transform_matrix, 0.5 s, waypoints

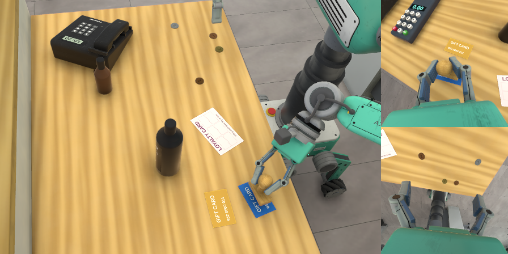R 473 31 181, 0 0 -100, 0 -100 0, 116. L 453 498 80, 60 44 -67, 59 -81 0, 23. Camera 740 818 840, -18 -53 -83, -98 20 8
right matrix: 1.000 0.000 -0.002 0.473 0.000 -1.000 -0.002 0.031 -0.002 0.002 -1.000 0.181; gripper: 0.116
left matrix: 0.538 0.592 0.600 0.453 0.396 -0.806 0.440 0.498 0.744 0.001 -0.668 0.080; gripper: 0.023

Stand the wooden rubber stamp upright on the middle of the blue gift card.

right matrix: 1.000 0.001 -0.001 0.472 0.001 -1.000 -0.003 0.031 -0.001 0.003 -1.000 0.181
left matrix: 0.542 0.585 0.603 0.452 0.390 -0.811 0.437 0.498 0.744 -0.002 -0.668 0.059; gripper: 0.000
